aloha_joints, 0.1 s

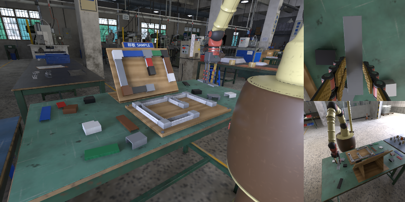R joints 43 23 37 85 0 34 -11, 454 -394 88, 0 -1 -100, -52 -85 1, 35. Torso joints 287. Base. Camera 98 597 307, 61 -71 -36, -75 -66 2
[0.747, 0.393, 0.644, 1.492, -0.008, 0.599, -0.192, 0.26, 0.287, 0.000, 0.000, 0.000]

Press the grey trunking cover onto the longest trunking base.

[0.668, 0.308, 0.687, 1.596, 0.007, 0.541, -0.152, 0.00, 0.287, 0.000, 0.000, 0.000]
